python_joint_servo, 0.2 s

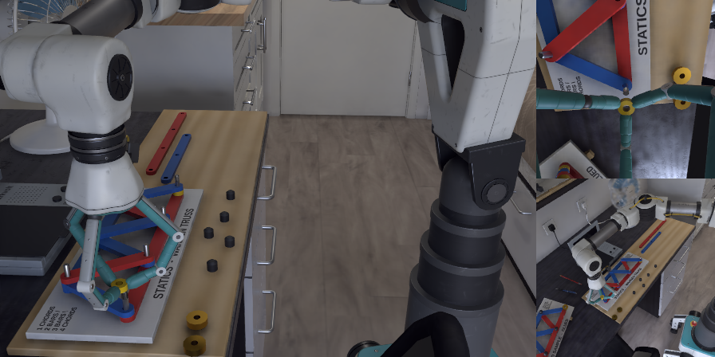R joints 100 -3 -103 62 -82 80 113, 568 179 57, 0 0 -100, -66 75 0, 15, tips 0 -14 166, 13 7 167, -11 7 167. Torso joints 257. Base. Camera 495 778 513, -16 -88 -44, -98 19 0
arm.servo_j([1.744, -0.049, -1.792, 1.084, -1.426, 1.393, 1.969])
arm.gripper.move(0.015)
arm.move_thumb(0.000, -0.014, 0.166)
arm.move_index(0.013, 0.007, 0.167)
arm.move_middle(-0.011, 0.007, 0.167)
torso.move(0.257)
base.move(0.000, 0.000, 0.000)

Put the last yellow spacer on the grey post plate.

arm.servo_j([1.743, -0.034, -1.794, 1.104, -1.429, 1.388, 1.974])
arm.gripper.move(0.000)
arm.move_thumb(0.000, -0.010, 0.165)
arm.move_index(0.007, 0.004, 0.164)
arm.move_middle(-0.007, 0.005, 0.165)
